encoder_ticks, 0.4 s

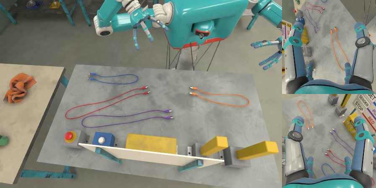R joints -3 88 66 125 -63 91 -43, 302 -386 380, 65 37 -67, 12 -91 -39, 126, tips 0 -73 123, 72 0 123, 0 72 123, -72 0 123. L joints 64 43 -22 99 -68 87 -126, 438 94 275, -14 -79 -59, -98 20 -3, 126, tips 0 73 123, 73 0 123, 0 -73 123, -73 0 123. Torso joints 405. Base. Camera 827 -509 860, -49 4 -87, 21 98 -7
2015,3049,2794,3467,1330,3087,1554,126,0,-73,123,72,0,123,0,72,123,-72,0,123,2778,2538,1793,3170,1271,3038,614,126,0,73,123,73,0,123,0,-73,123,-73,0,123,405,0,0,2048

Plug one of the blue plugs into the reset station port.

2015,3049,2796,3466,1331,3089,1554,126,0,-73,123,72,0,123,0,72,123,-72,0,123,2780,2537,1792,3168,1270,3038,613,126,0,73,123,73,0,123,0,-73,123,-73,0,123,405,1,7,1931
